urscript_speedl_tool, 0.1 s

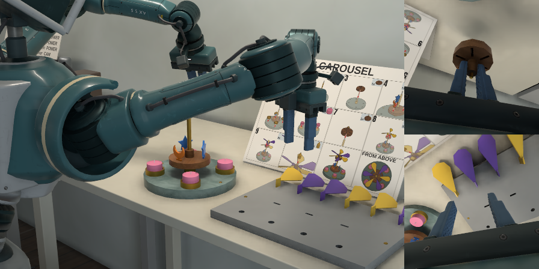R 203 380 1192, 0 100 0, 53 0 -85, 54. L -9 327 1466, 16 94 31, -88 0 47, 16. Base. Camera 496, 0 29 96, 100 1 0

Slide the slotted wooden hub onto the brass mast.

speedl(in_tool([0.000, 0.000, 0.000, 0.00, 0.00, 0.00]), a=5) # right
rq_move(130) # right
speedl(in_tool([0.158, -0.083, -0.203, 0.00, 0.00, 0.00]), a=5) # left
rq_move(255) # left
set_base([0.000, 0.000, 0.00])
